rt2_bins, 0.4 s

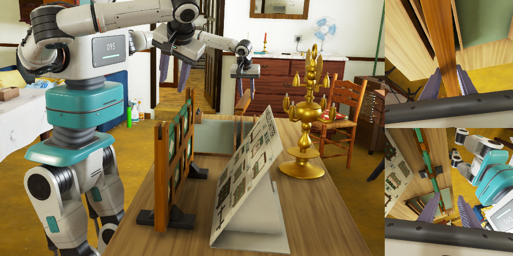R 449 -160 339, -34 50 -80, -92 -2 38, 48. L 463 663 141, 0 42 -91, -99 -13 -6, 39. Base. Camera 914 -1184 546, -35 89 -29, 93 37 3

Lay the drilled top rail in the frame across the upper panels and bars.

0 122 205 141 146 174 104 160 130 61 166 139 115 84 196 128 128 128
